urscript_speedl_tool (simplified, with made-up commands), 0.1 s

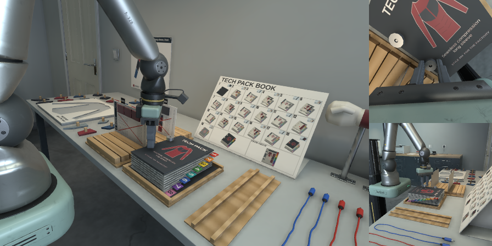R -79 263 566, 0 100 0, 3 0 -100, 25. Camera 349, 3 33 95, 100 -8 0

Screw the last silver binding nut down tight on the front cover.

speedl(in_tool([0.000, 0.000, 0.000, 0.00, 0.00, 2.16]), a=5)
rq_move(254)
